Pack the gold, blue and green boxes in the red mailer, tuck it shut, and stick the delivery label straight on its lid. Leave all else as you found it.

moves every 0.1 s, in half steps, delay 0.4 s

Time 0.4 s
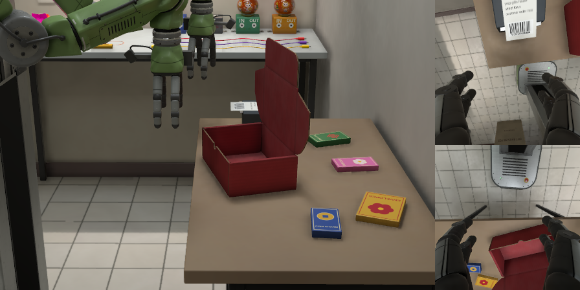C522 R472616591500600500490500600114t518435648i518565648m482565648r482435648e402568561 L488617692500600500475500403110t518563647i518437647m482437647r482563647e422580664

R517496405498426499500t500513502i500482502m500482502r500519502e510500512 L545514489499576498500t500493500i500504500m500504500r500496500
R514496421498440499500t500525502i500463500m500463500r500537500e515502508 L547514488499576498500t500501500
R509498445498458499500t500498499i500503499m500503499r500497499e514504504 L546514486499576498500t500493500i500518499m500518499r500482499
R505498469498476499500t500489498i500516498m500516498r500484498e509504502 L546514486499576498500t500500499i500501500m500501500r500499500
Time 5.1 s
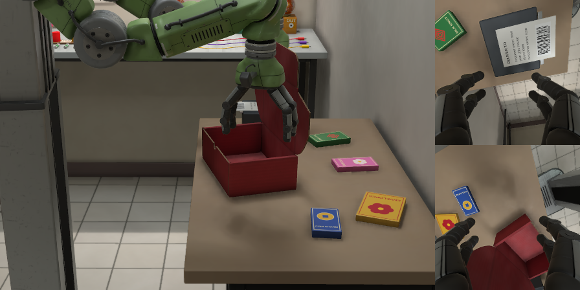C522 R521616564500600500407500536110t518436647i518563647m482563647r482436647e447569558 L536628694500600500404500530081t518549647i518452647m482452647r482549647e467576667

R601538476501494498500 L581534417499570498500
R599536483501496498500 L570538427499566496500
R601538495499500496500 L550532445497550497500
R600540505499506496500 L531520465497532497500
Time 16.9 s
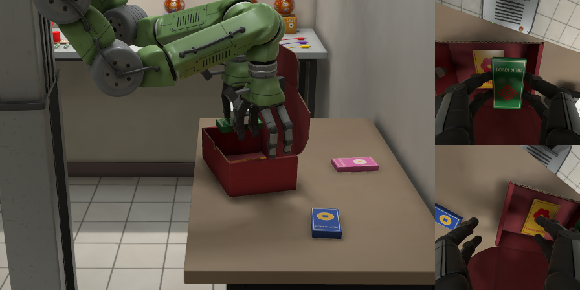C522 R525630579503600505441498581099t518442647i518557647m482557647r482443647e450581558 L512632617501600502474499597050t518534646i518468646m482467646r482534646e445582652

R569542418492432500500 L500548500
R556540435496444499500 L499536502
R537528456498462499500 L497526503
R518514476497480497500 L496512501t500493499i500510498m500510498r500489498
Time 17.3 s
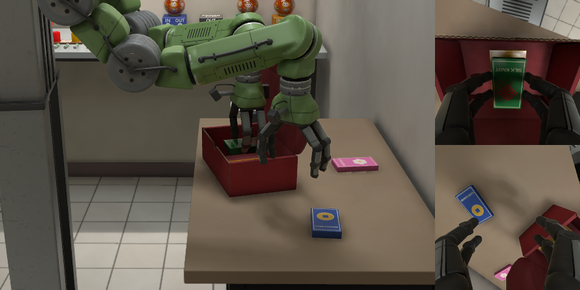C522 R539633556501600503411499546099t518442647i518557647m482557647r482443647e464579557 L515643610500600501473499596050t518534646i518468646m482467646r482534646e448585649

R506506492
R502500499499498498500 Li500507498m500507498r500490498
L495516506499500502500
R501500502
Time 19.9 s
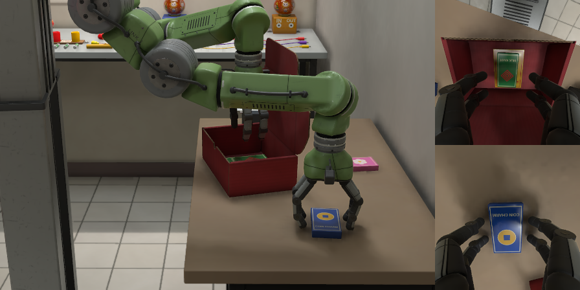C522 R550654543500600500400500510072t518454647i518542647m482543647r482458647e475581554 L515629610501600500473501596071t518544646i518457646m482457647r482544647e449580649

Rt500505500i500495500m500495500r500505500
Rt500505500i500495500m500495500r500505500
Rt500505500i500495500m500499500r500501500
Rt500505500i500501500r500500499
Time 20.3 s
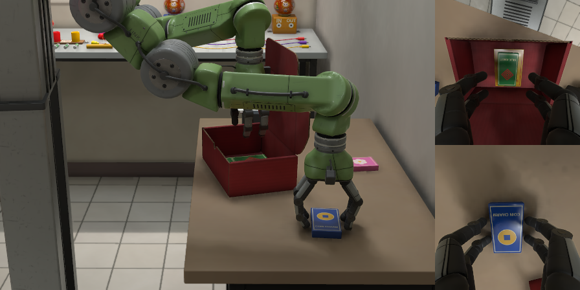C522 R551655544500600500400500509061t518459647i518537647m482537647r482463647e475581554 L515629610500600500473500596070t518543646i518457646m482457647r482543647e449580649

Rt500501499i500498499m500497499r500503499
Rt500504499i500491498m500491498r500509498
Rt500508498i500485497m500486497r500514498
Rt500510498i500485497m500485497r500515497
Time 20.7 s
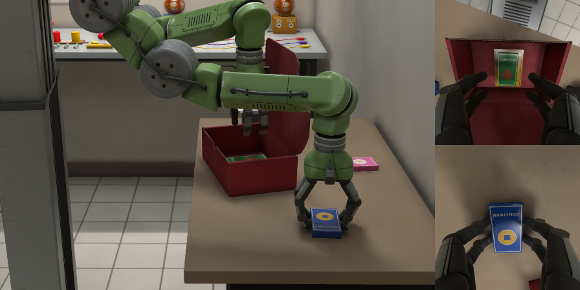C522 R550655544500600500400500509053t518464647i518533647m482534647r482464647e475581554 L515629610500600500473500596070t518543646i518457646m482457647r482543647e449580649

hold
L497498503
Rt500509499
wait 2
R499480502500502500500
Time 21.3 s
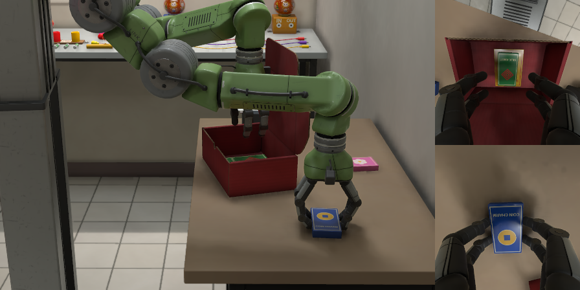C522 R550655544500600500400500509050t518465646i518532646m482532646r482466646e475581554 L515629610500600500473500596070t518543646i518457646m482457647r482543647e449580649

R495462506500504500500
R489450514500512500500
R482446522500520500500
R482454522500520500500
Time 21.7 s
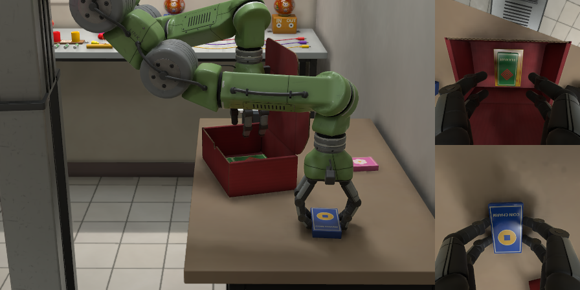C522 R550654544500600500400500509050t518465646i518532646m482532646r482466646e474581554 L515629610500600500473500596070t518543646i518457646m482457647r482543647e449580649

R486468517500516500500
R492482509 L499500502
Re504488501
R499498502501500502500
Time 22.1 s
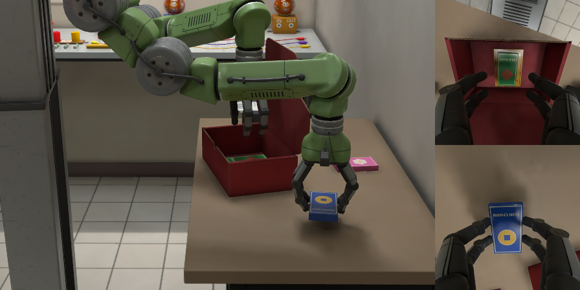C522 R548644547501600500402501520050t518466646i518532646m482532646r482466646e471580555 L515629610500600500473500596070t518543646i518457646m482457647r482543647e449580649

hold
R498498501
hold
hold
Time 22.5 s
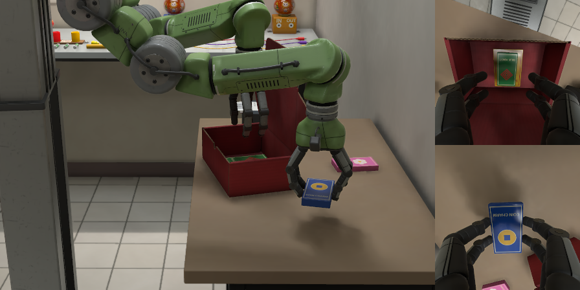C522 R547641548500600500403500525050t518465646i518532646m482532646r482466646e470579556 L515629611500600500473500596070t518543646i518457646m482457647r482543647e449580649

R481490512500514500500 L489492520501506498500t500494500i500506500m500505500r500495500
R462480526499530502500 L482486543501514496500t500489500i500511500m500511500r500489500
R439470541501546504500 L473480571500520494500t500488500i500512500m500512500r500488500
R426462552503556503500 L471474590500526494500t500488500i500512500m500512500r500488500
R423464563503556503500 L472472600501528496500t500498500i500503500m500503500r500497500
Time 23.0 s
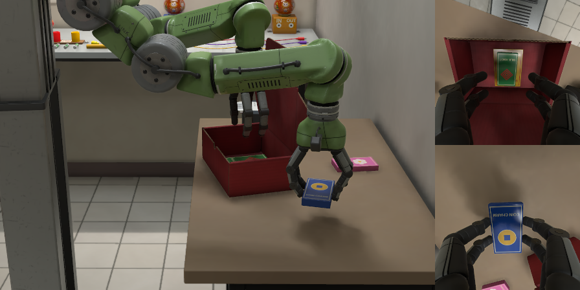C522 R547640549500600501403500526050t518465646i518532646m482532646r482466646e469579556 L515629611500600500474500596070t518543646i518457646m482457647r482543647e448580650

R430470571502552501500 L475470606501530498500t500495499i500508499m500508498r500491498
R445476581502544501500 L484470605500530500500t500497500i500504500m500504500r500496500
R456482590502538501500 L490472605501528504500m500504499r500496499
R466490602500534500500 L495474602502528506500t500494499i500507498m500508498r500492498
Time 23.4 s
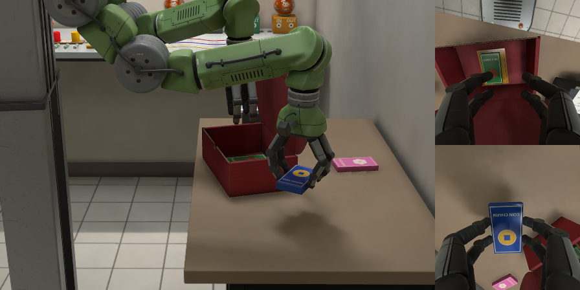C522 R533634558499600502419498558050t518465646i518532646m482532646r482466646e456580558 L510624627505600499490501600042t518529647i518470646m482470647r482530647e435578657

R469496612498534499500 L499474592502526506500t500499500i500501500m500501500r500499500
R470504616499534498500 L499480571501520504500t500497499i500505499m500505499r500495499e511472495
R469514612501532498500 L498488549501512504500t500502501i500497502m500497502r500503502e510476497
R473522598500526500500e518510518 L499494525i500498501
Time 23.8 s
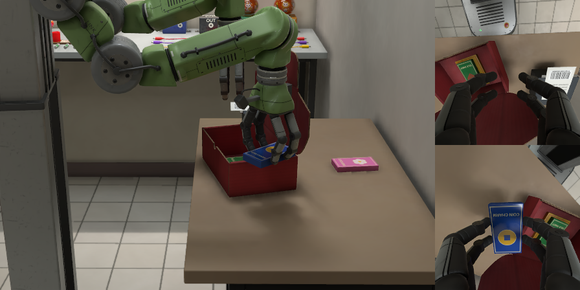C522 R522629577500600503442498581050t518465646i518532646m482532646r482466646e449581558 L507618650504600497512502599035t518525646i518475646m482475646r482525646e430573656

R480528579501522502500e520506519 L498496507502502501500i500497501m500497501r500503501
R491536555502516501500e518506518
R500542534501508502500
R501542516
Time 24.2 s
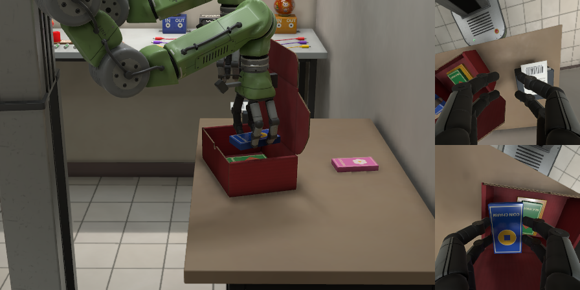C522 R516631601502600500463500593050t518466646i518532646m482532646r482466646e452584561 L507614664500600497525503597031t518524646i518477646m482477646r482523646e432568655

R499542504
R498534499502500499500
R500522500
R498510499
